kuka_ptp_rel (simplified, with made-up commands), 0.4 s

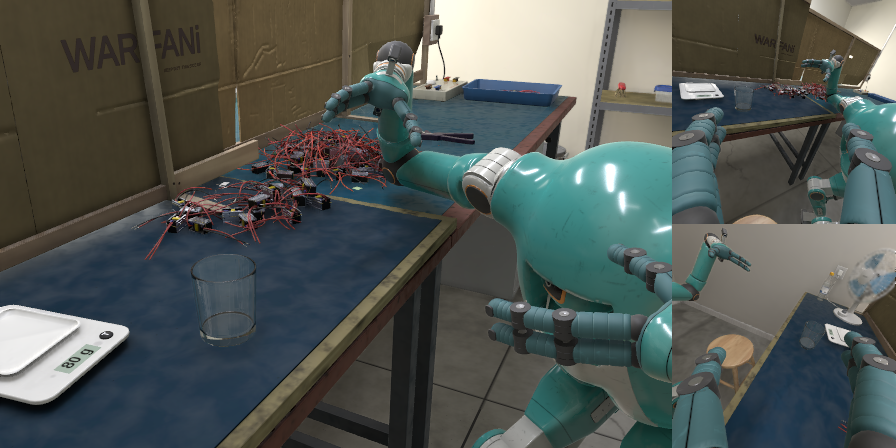R joints 9 76 93 133 129 -72 76, 333 -281 1056, 64 70 -31, 77 -57 29, 126, tips 0 -75 146, 12 74 147, -12 74 147. L joints 68 57 31 105 -50 89 -107, 452 232 1030, 4 -99 -10, -98 -6 17, 126, tips 0 75 145, 12 -74 147, -12 -74 147. Torso joints 241. Camera 850 547 1277, -44 -81 -38, -88 48 0

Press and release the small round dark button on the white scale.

R: PTP_REL {A1 2.76, A2 0.16, A3 -3.43, A4 -0.22, A5 -1.35, A6 -1.27, A7 1.06}
L: PTP_REL {A1 -0.95, A2 -0.13, A3 -1.01, A4 -0.83, A5 0.01, A6 -0.11, A7 -0.63}
SET_torso({t1 28.7})
